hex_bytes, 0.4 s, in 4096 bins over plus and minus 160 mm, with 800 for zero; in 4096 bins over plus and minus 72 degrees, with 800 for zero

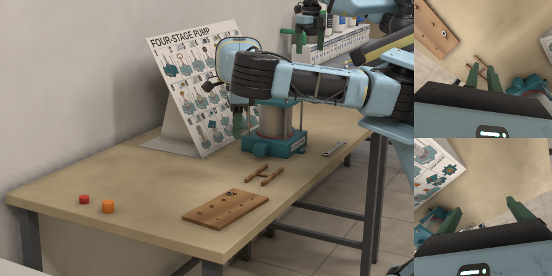R 370 377 2266, 1 100 0, 77 0 64, 101. L 81 501 1639, 0 100 -1, -6 1 100, 20. Base. Camera 638, 0 30 95, 100 0 0

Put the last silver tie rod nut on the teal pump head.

80080080080080080013D93D355A5A800804635D19800800800
